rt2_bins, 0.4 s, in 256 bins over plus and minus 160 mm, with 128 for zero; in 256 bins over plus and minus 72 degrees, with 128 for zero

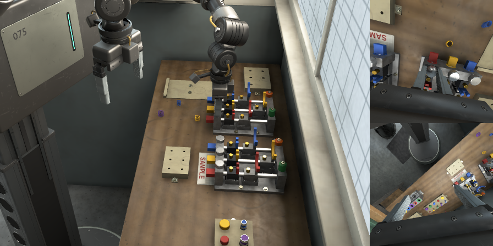R 312 42 406, 0 0 -100, 0 100 0, 110. L 350 458 84, -1 0 -100, -47 88 0, 25. Base. Camera 875 -576 964, -42 65 -63, 84 54 0

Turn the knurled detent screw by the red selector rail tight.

0 128 128 128 128 128 128 0 128 128 128 128 127 44 255 128 128 128
